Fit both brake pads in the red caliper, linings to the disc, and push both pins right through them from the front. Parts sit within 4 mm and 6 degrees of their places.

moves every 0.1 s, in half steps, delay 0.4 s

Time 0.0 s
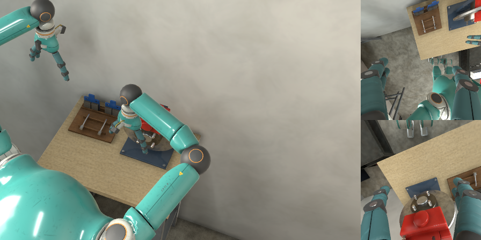C549 R491846513500600500420500559126t500425646i512574647m488574647e544799461 L422795546501600500580499440126t500575645i512426647m488426647e362769516

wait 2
L498500501500498500500
L492500502499494498500
L489500504501492497500
L485502506501488497500
L482502505500484496500e483506494
L479504507500480496500e480506493
L475504509500478496500e477510496
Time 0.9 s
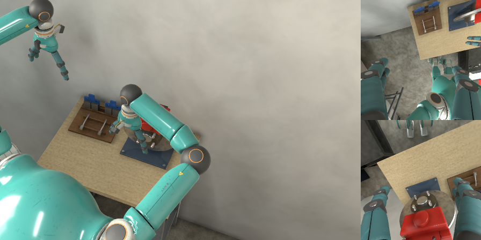C549 R491846513500600500420500559126t500425646i512574647m488574647e544799461 L421795547502600500581499442126t500575645i512426647m488426647e362770516

L474506510499476494500e474516498
L474510510498474492500e472520499
L474512510496472493500e472522499
L474514510494470494500e471524502
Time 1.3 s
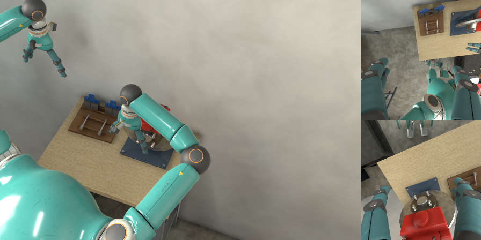C549 R491846513500600500420500559126t500425646i512574647m488574647e544799461 L417796548505600500588496453126t500575645i512426647m488426647e358772515

L474518510493470492500e472528504
L478522510492470490500e472532507
L483526511491468491500e475534509
L488528511489468492500e479534512
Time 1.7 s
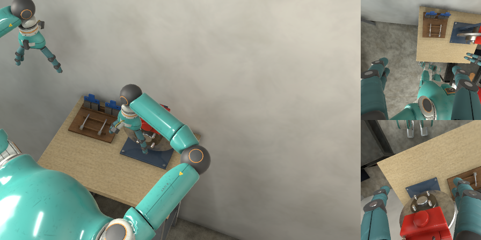C549 R491846513500600500420500559126t500425646i512574647m488574647e544799461 L411798550510599500596490472126t500575645i512426647m488426647e352776515

L493530508487470493500e484536516
L499532507488472495500e487536518
L507534505486472496500e492536523
L515532503486472496500e498536526
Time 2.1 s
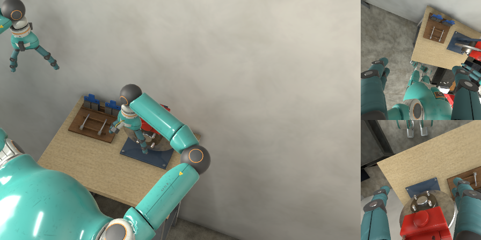C549 R491846513500600500420500559126t500425646i512574647m488574647e544799461 L407803553518598496598482497126t500575645i512426647m488426647e346783517

L522532502487474498500e504534528
L528530501487476501500e510532531
L535528497488478502500e516526532
L539526492488480502500e518522533
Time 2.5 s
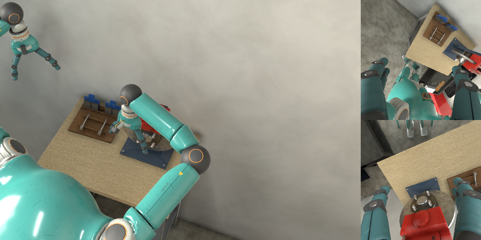C549 R491846513500600500420500559126t500425646i512574647m488574647e544799461 L408810554523597491596479520126t500575645i512426647m488426647e343791521

L542522488489482504500e524518530
L543518487490482508500e528510530
L546514484493482508500e532504528
L547512481494484510500e532500526
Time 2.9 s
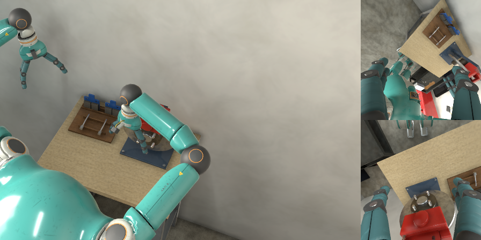C549 R491846513500600500420500559126t500425646i512574647m488574647e544799461 L415816554525596486590482539126t500575645i512426647m488426647e345798527

L544510480497484511500e533494523
L543504479500484512500e534488520
L540504478501484511500e535486517
L536502478501486511500e533484514
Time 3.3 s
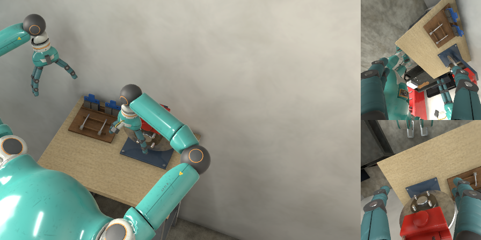C549 R491846513500600500420500559126t500425646i512574647m488574647e544799461 L423820551523596483585489551126t500575645i512426647m488426647e350801534

L531500478504486511500e531480510
L528498480506486511500e529476507
L524500482506486511500e528476505
L522498481506486511500e524476503
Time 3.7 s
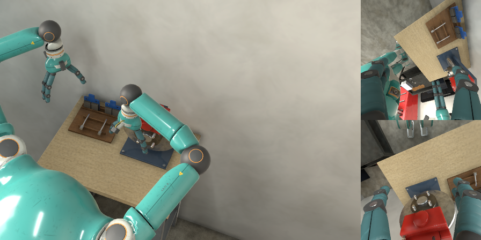C549 R491846513500600500420500559126t500425646i512574647m488574647e544799461 L433822546515598485578498562126t500575645i512426647m488426647e358798539

L518498483508486510500e522474499
L515498485508488507500e520478498
L512496489508490507500e517480498
L509496491506490506500e514482497
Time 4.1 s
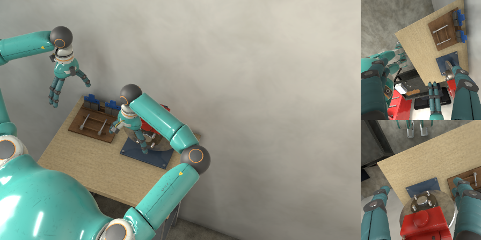C549 R491846513500600500420500559126t500425646i512574647m488574647e544799461 L439821541508599490571502570126t500575645i512426647m488426647e365793541

L507496492505492504500e510484497
L505498493506494503500e508488498
L504500495504494503500e505490497
L503500496501496502500
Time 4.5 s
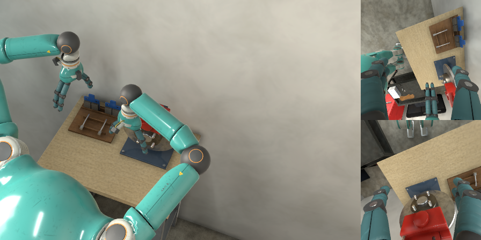C549 R491846513500600500420500559126t500425646i512574647m488574647e544799461 L442821539503600496565501576126t500575645i512426647m488426647e369788541

hold
hold
hold
R500492500e499506503 L500490500502500499500e503502505
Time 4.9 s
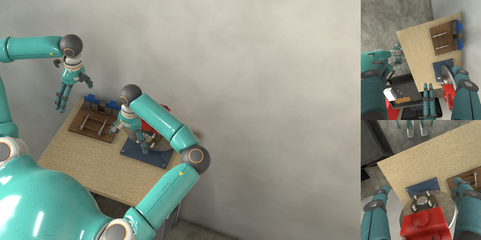C549 R491846513500600500420500559126t500425646i512574647m488574647e544799461 L443821537500600499560500580126t500575645i512426647m488426647e371785540

R500474500502500499500e498506505 L499474498e506498511
R499458498e493494504 L499460498502500499500e507484508
R499446498502500499500e489484501 L499448498e507474505
R499440498e486476499 L496440497503500501500e511470503
R499448498e485468494 L498448496e506466499
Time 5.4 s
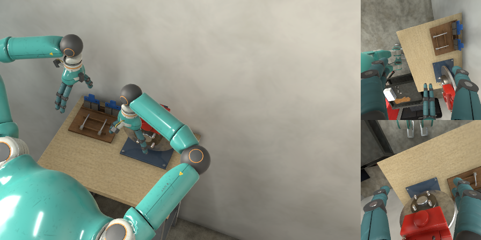C549 R491845513500600500420500559126t500425646i512574647m488574647e544799461 L443819537500600500560500580126t500575645i512426647m488426647e372785540

R500458500502500499500e486466492 L499456498e502464495
R500464500e485470490 L500462500500500500500e498466492
R499464498e483472489 L500464500e500466491
R500464500e479472487 L500466500e501468490
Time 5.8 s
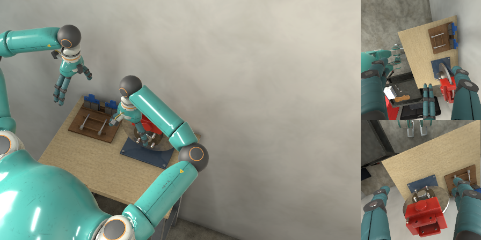C549 R491835513501600502420499559126t500425646i512574647m488574647e542796462 L443810537501600501560498580126t500575645i512426647m488426647e374780542

R501476502498500501500e475480484 L502474504e503474489
R502492504496500502500e476492486 L504492507496500502500e504484491
R502508504496500502500e485510494 L504508507e508502498
hold
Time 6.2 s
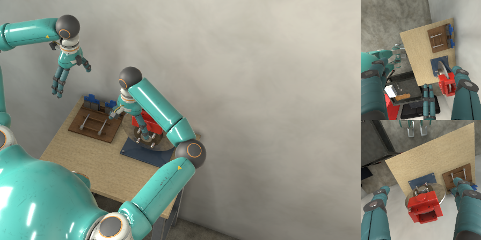C549 R491824513501600503420499559126t500425646i512574647m488574647e539789459 L442798536501600502560498580126t500575645i512426647m488426647e374772540

R501504502
L499492498502500499500
hold
R499492498500500500500
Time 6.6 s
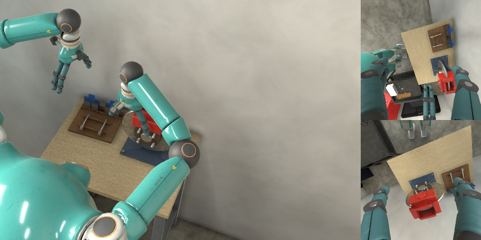C549 R491821513500600501420500559126t500425646i512574647m488574647e534787456 L443796537500600500560500580126t500575645i512426647m488426647e375769538

R500484500
R500476500e499474498
R499472498e498466496
R499474498e498472496
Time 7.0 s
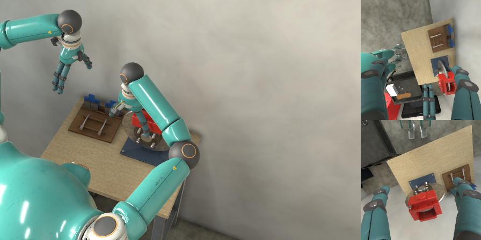C549 R491822513500600500420500559126t500425646i512574647m488574647e534788457 L443796537500600500560500580126t500575645i512426647m488426647e375770539

Re498484496
hold
hold
hold
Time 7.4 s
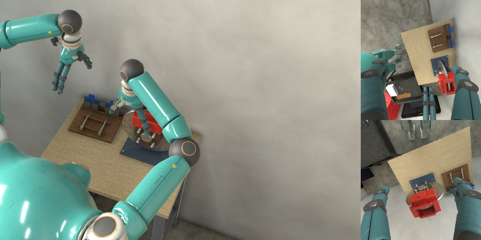C549 R491818513500600500420500559126t500425646i512574647m488574647e534783456 L443796537500600500560500580126t500575645i512426647m488426647e375770539

R500498500 B501499502
B505497511
B511493526
B517488542
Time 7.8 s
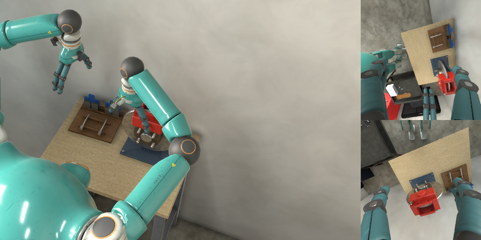C549 R491816513500600500420500559126t500425646i512574647m488574647e534781456 L443796537500600500560500580126t500575645i512426647m488426647e375770539

B523484555
B527482563
B529481567
B529481568
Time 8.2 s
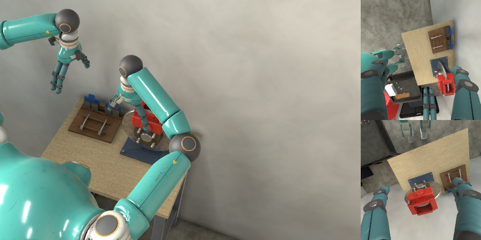C549 R490816516500600500417500556126t500425646i512574647m488574647e535781461 L441796538500600500557500582126t500575645i512426647m488426647e373770537

B527483564
B524485556
B519488544
B512492529
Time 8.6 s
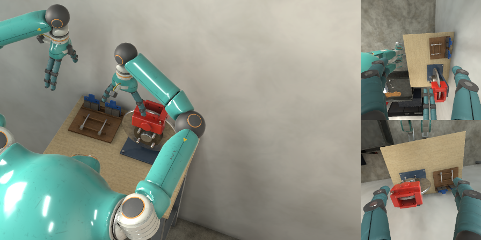C549 R485816528500600500410500543126t500425646i512574647m488574647e538781484 L434796542500600500543500590126t500575645i512426647m488426647e366770529

B505496513
hold
hold
hold
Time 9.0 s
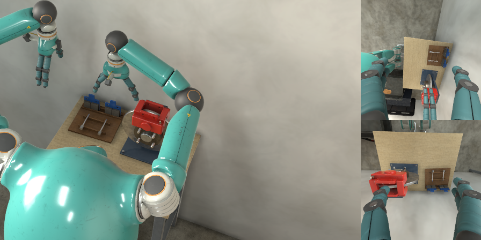C549 R477816542500600500403500525126t500425646i512574647m488574647e538781506 L424796546500600500526500597126t500575645i512426647m488426647e360770521

hold
hold
hold
hold
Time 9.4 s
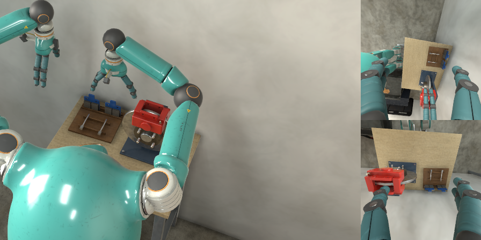C549 R475816543500600500402500522126t500425646i512574647m488574647e537781509 L421796546500600500522500597126t500575645i512426647m488426647e359770520

R505500497 L504506503t500493500i500507500m500507500
R513500495e517490493 L510512506t500488500i500512500m500512500e503496501
R524500489e530480488 L517520511502500499500t500488500i500512500m500512500e506490499
R532498484e540474482 L525526516t500491500i500511500m500511500e510488501
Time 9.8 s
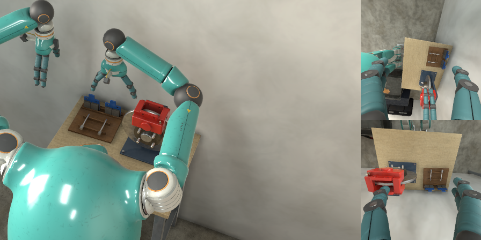C549 R475816544500600500402500522126t500425646i512574647m488574647e537781509 L421796546500600500522500597126t500575645i512426647m488426647e359770520

R542500481e548470476 L534538520504502500500t500493500i500511500m500511500e516494509
R554500477e558466468 L541546525504502500500t500495500i500511500m500511500e523506517
R562500472e563478465 L545552528504502500500t500495500i500511500m500511500
R568500469e566496466 L546556529504502500500t500494500i500511500m500511500
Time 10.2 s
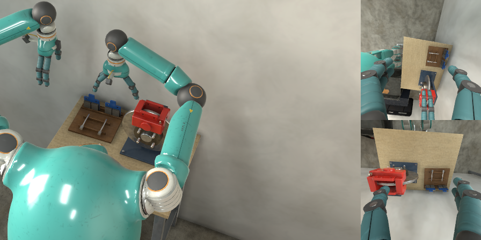C549 R478816542500600500402500522126t500425646i512574647m488574647e541779507 L424798547500600501522499597111t500564646i512437647m488437647e360769520

R573500467e568504462 L546554529505502497500t500492500i500511500m500511500
R579498465e571504454 L546554529505502497500t500491500i500511500m500511500
R584498463e571504447 L546552529t500491500i500512500m500512500
R588500461e570504441 L548554528504502500500t500491500i500512500m500512500
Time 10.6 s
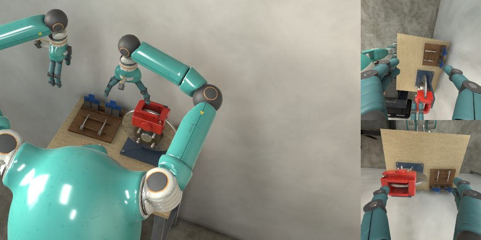C549 R487816538500600501402500522126t500425646i512574647m488574647e553773501 L431807552501600503523497597093t500558646i512448647m488448647e365770524

R590502460e569506435 L548556528506502499500t500491500i500505500m500505500
R590500460e565504428 L546554529506502499500t500491500i500506500m500506500
R590498460 L545552528506502499500t500489500
R591500459 L546554529t500497499i500503499m500503499
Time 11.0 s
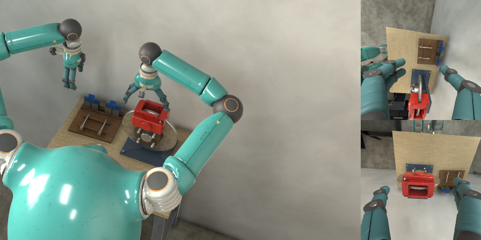C549 R506816530500600501402500522126t500425646i512574647m488574647e569774491 L443820559502600506525494597068t500548646i512462647m488462647e373775529

R588500461 L546554529504500500500t500486497i500512497m500512497
R586500462 L546552529506502499500t500497500i500501500m500501500
R583500464 L546554529505502497500t500489498i500507499m500507499
R576500465 L543556529505502497500t500501501i500495501m500495501
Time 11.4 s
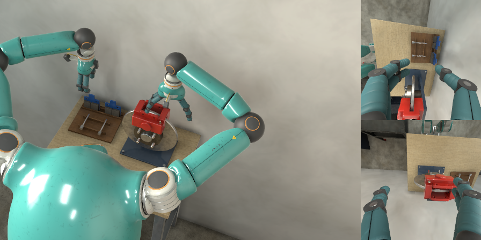C549 R527816521500600501402500522126t500425646i512574647m488574647e584775475 L453832566503599510526490596049t500537646i512470647m488470647e382781534

R571498468 L541556530506502499500
R566500470 L537556530
R557500475 L528556530
R549500477 L520554528504502498500
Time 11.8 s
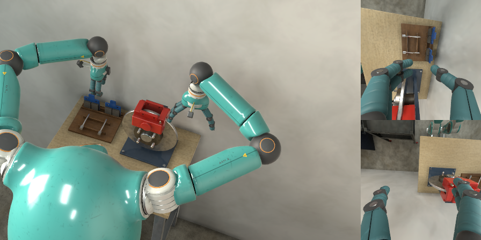C549 R546816513500600501402500522126t500425646i512574647m488574647e593776456 L464844572503599512527487596036t500528645i512476646m488476646e392788537

R539500483 L509550525
R530498488 L503540519
R518500492 L501528513
R509500495 L500518509
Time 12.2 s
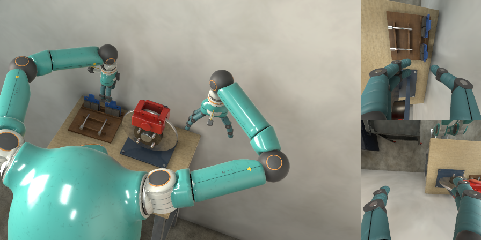C549 R559816507500600500402500522126t500425646i512574647m488574647e596775442 L471855578504599514527485595039t500529645i512473646m488473646e402795539

L500508504
hold
R500500500
hold
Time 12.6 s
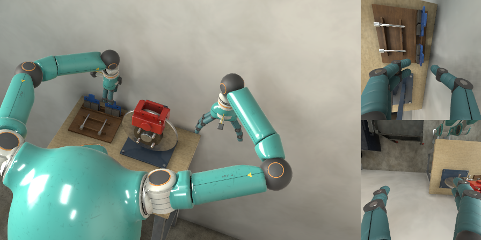C549 R567816503500600500402500522126t500425646i512574647m488574647e596774436 L473865583505599515528484595040t500529645i512472646m488472646e405800539

L500500500t500496500i500504500m500504500
L501508502t500489500i500511500m500511500
L502518504498500501500t500491498i500506499m500506499
L500530504499498503500t500498500i500502500m500502500
L501540506499498503500t500498500i500501500m500501500
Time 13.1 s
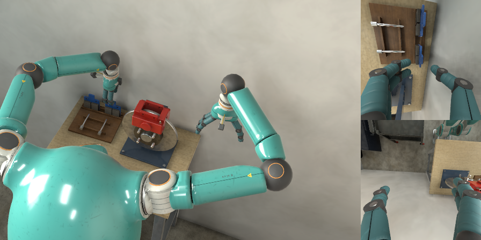C549 R568816503500600500402500522126t500425646i512574647m488574647e596774435 L473867584505599516528484595040t500529645i512472646m488472646e405801539

L502540508t500486495i500511497m500511497
L502534508t500498500i500502500m500502500
L503524505t500495498i500504499m500504499
L502516504t500488496i500510497m500510497
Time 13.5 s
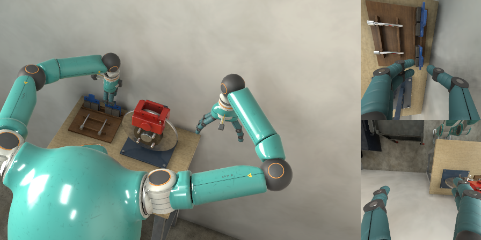C549 R568816503500600500402500522126t500425646i512574647m488574647e596774435 L474872585504599515527485595026t500521645i512479646m488479646e407803538

Lt500481491i500515494m500515494
L500502500t500487494i500511496m500511496
Lt500513505i500493503m500493503
Lt500515506i500491504m500491504
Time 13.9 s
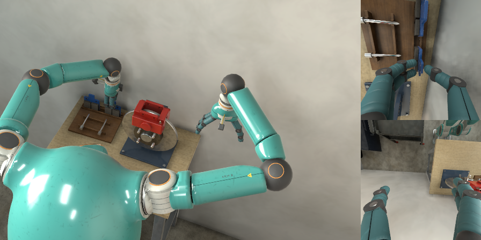C549 R568816503500600500402500522126t500425646i512574647m488574647e596774435 L474878586503599514527485595015t500515644i512483645m488483645e410807538

Lt500516506i500490504m500490504
Lt500505502i500496502m500496502
Lt500499500i500501500m500501500
Li500502499
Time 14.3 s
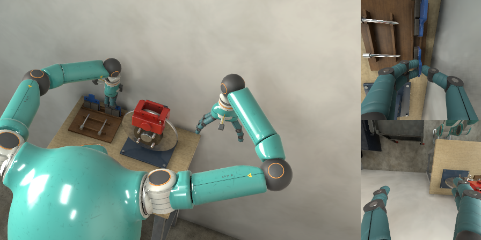C549 R568816503500600500402500522126t500425646i512574647m488574647e596774435 L474879586504599515527485595007t500512643i512488645m488487645e410807538

Lt500497499
hold
hold
L500502500502500499500t500496499i500502500m500504499
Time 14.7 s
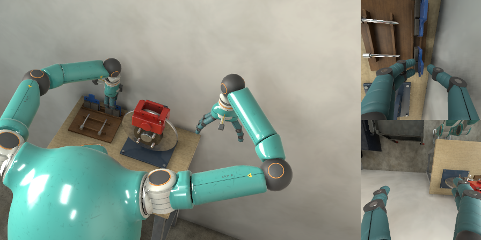C549 R568816503500600500402500522126t500425646i512574647m488574647e596774435 L474879586503599515527485595022t500520647i512482647m488481647e410807538

L498502501503500496500t500494500i500505500m500506500
L498502501
Lt500495500i500505500m500505500
Lt500495500i500505500m500506500
Lt500495500i500505500m500506500
Lt500497500i500505500m500506500
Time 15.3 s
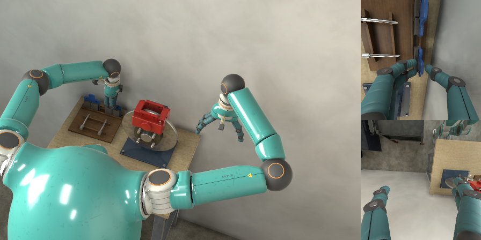C549 R568816503500600500402500522126t500425646i512574647m488574647e596774435 L474879586504599515527484595016t500517645i512484646m488484647e409808538

Lt500500499i500505500m500500499
Lt500495498i500502499m500504498
Lt500490495i500505497m500507496
Lt500485494i500508496m500511496
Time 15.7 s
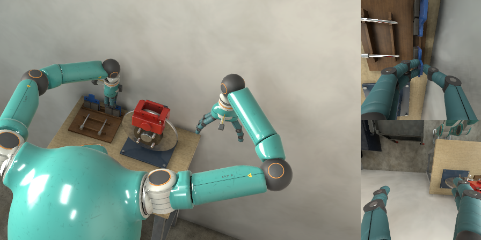C549 R568816503500600500402500522126t500425646i512574647m488574647e596774435 L474879586505599516527483595003t500511646i512490647m488491647e409808538

Lt500485493i500509495m500511495
L501494502t500486494i500509496
L501488502t500487494
L501474502
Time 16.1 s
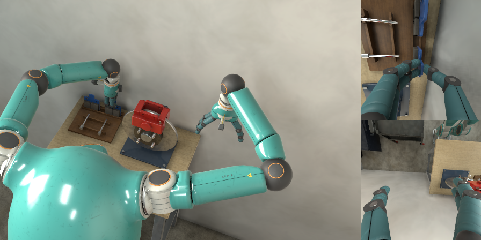C549 R568816503500600500402500522126t500425646i512574647m488574647e596774435 L474880586505599516527484595002t500510646i512491647m488492647e409808538

L500464500
L500450496
L501440490
L500428484497500499500
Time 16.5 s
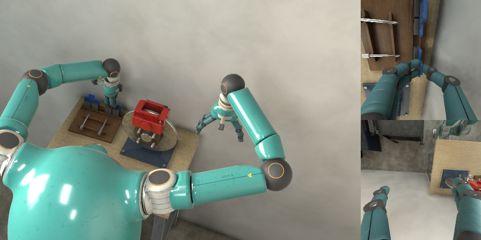C549 R568816503500600500402500522126t500425646i512574647m488574647e596774435 L474879587505599515527484595000t500509645i512491646m488492647e409807538

L502422478495500498500
L502416471494502497500
L501412465492502498500
L501408461492502498500
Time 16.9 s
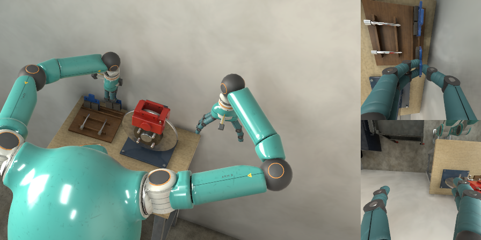C549 R568816503500600500402500522126t500425646i512574647m488574647e596774435 L474868586505599516527483595000t500509645i512491647m488492647e407802538

L503408460492502498500
L507410459492502498500
L515412457492502498500i500511495
L524418457490502499500
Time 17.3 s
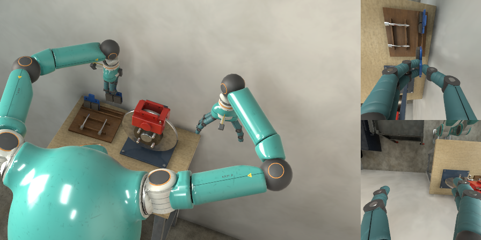C549 R568816503500600500402500522126t500425646i512574647m488574647e596774435 L474850580507599512528487595000t500508645i512491647m488492647e403792538

L535424456490502499500e529458491
L546430454492502498500e538460490
L556436453494502497500e548466487
L564454455494502497500e557476487
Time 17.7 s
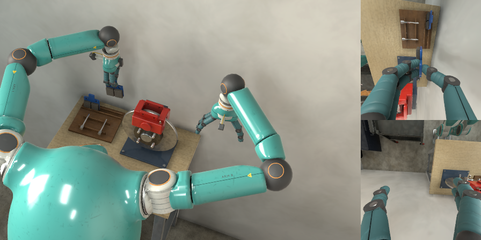C549 R568816503500600500402500522126t500425646i512574647m488574647e596774435 L475833571509599507529491595000t500508645i512491647m488492647e402783537

L571466459495502498500
L571486463495502498500
L568496467
L559508474
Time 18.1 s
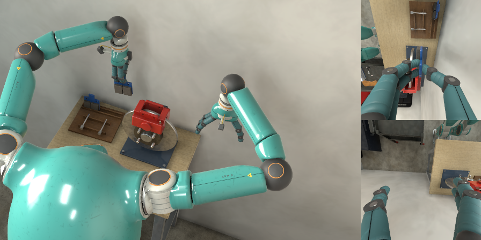C549 R568816503500600500402500522126t500425646i512574647m488574647e596774435 L485815560510599500531497595000t500509645i512491646m488492647e411775535

L549514482
L534512488
L521508493
L510504497
